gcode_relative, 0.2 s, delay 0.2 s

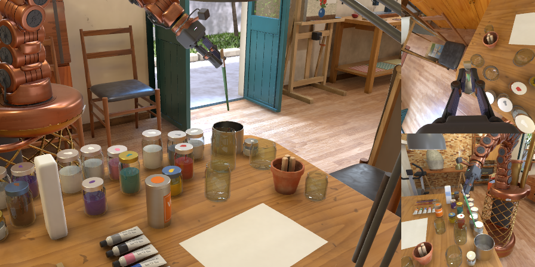R 716 -11 343, 73 8 -68, -30 -86 -41, 11. Camera 923 -1142 593, -21 90 -39, 97 22 0

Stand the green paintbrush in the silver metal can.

G91 G1 X-1.0 Y29.0 Z-1.4 A-6.1 B-0.1 C4.0 S0.1
